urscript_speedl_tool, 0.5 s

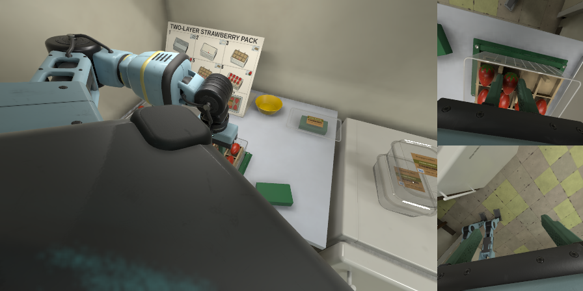R 426 327 -224, 0 100 0, 60 0 -80, 110. L -9 446 348, 0 100 1, -90 0 43, 27. Base. Head 53 50. Camera 527, 0 76 65, 100 0 0

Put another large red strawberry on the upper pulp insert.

speedl(in_tool([0.000, 0.000, 0.000, 0.00, 0.00, 0.00]), a=5) # right
rq_move(0) # right
speedl(in_tool([0.001, 0.001, 0.015, 0.00, 0.00, 0.00]), a=5) # left
rq_move(159) # left
set_base([0.000, 0.000, 0.000])
set_head([0.00, 0.00])
